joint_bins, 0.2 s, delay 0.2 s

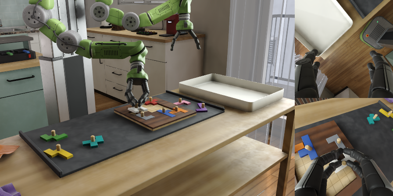R joints -34 -28 64 52 105 107 -45, 467 -134 69, 37 -54 -76, -72 -68 13, 0, tips 18 -8 146, 18 5 146, -18 13 146, -18 -12 146. L joints 38 -28 87 57 125 151 114, 401 408 216, 9 -7 -99, -85 -52 -4, 126, tips 18 74 147, 18 -74 147, -18 -74 147, -18 74 147. Torso joints 782. Base. Camera 1186 -1064 484, -55 77 -32, 82 58 -2

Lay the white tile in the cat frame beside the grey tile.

128 129 127 127 128 127 128 0 128 128 128 128 128 128 128 128 128 128 128 128 128 128 128 128 128 128 128 255 128 128 128 128 128 128 128 128 128 128 128 128 128 128 128 128
